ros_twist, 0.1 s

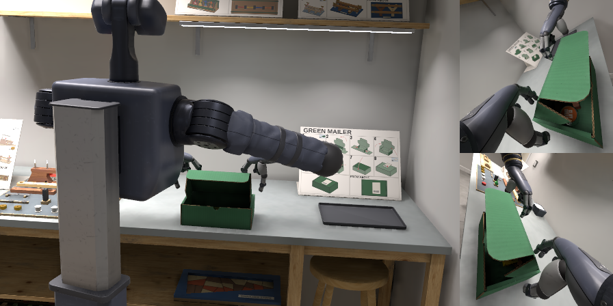R 581 -180 993, 8 17 -98, 44 88 19, 65, tips 15 7 125, 24 88 125, 6 87 125, -10 40 66, -21 39 59. L 533 48 983, 18 -13 -98, -79 58 -22, 69, tips 15 -6 124, 23 -90 125, 7 -88 125, -10 -40 66, -22 -39 60. Base. Camera -1027 -675 1504, 91 33 -23, 35 -94 3

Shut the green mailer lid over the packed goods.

right_twist: {linear: {x: 0.033, y: 0.013, z: 0.156}, angular: {x: 0.04, y: -0.02, z: -0.21}}
right_gripper: {position: 0.061}
right_thumb: {thumb_x: 0.000, thumb_y: 0.027, thumb_z: 0.000}
right_index: {index_x: 0.000, index_y: -0.010, index_z: 0.000}
right_middle: {middle_x: 0.000, middle_y: 0.000, middle_z: 0.000}
right_ring: {ring_x: 0.000, ring_y: 0.000, ring_z: 0.000}
right_little: {little_x: 0.000, little_y: 0.000, little_z: 0.000}
left_twist: {linear: {x: 0.172, y: 0.041, z: -0.070}, angular: {x: -0.07, y: -0.10, z: -0.14}}
left_gripper: {position: 0.071}
left_thumb: {thumb_x: 0.000, thumb_y: 0.000, thumb_z: 0.000}
left_index: {index_x: 0.000, index_y: 0.000, index_z: 0.000}
left_middle: {middle_x: 0.000, middle_y: 0.000, middle_z: 0.000}
left_ring: {ring_x: 0.000, ring_y: 0.000, ring_z: 0.000}
left_little: {little_x: 0.000, little_y: 0.000, little_z: 0.000}
cmd_vel: {linear: {x: 0.000, y: 0.000}, angular: {z: 0.00}}
